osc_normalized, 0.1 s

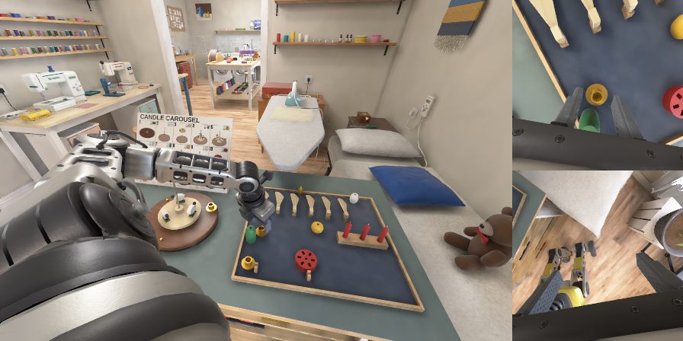R 300 -320 454, 0 0 -100, 0 -100 0, 110. L 382 382 57, 26 1 -97, 6 -100 1, 43. Base. Head 50 34. Camera 97 68 538, 53 63 -56, 77 -64 0

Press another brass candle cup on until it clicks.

[0.000, 0.000, 0.000, 0.000, 0.000, 0.000, -1.00, 0.001, 0.002, -0.032, 0.000, 0.000, 0.000, 0.40, 0.000, 0.000, 0.000, 0.000, 0.000]
